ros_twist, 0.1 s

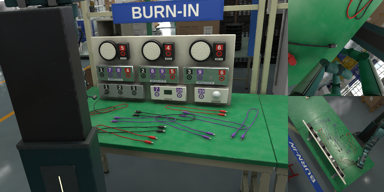R 408 139 62, -71 0 -70, -70 1 71, 37, tips 0 30 107, 22 13 152, -22 13 152. Base. Camera -819 -360 676, 92 9 -39, 7 -100 -7

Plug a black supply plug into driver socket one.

twist: {linear: {x: -0.002, y: -0.003, z: -0.033}, angular: {x: 0.00, y: 0.00, z: 0.00}}
gripper: {position: 0.037}
thumb: {thumb_x: 0.000, thumb_y: 0.000, thumb_z: 0.000}
index: {index_x: 0.000, index_y: 0.000, index_z: 0.000}
middle: {middle_x: 0.000, middle_y: 0.000, middle_z: 0.000}
cmd_vel: {linear: {x: 0.000, y: 0.000}, angular: {z: 0.00}}
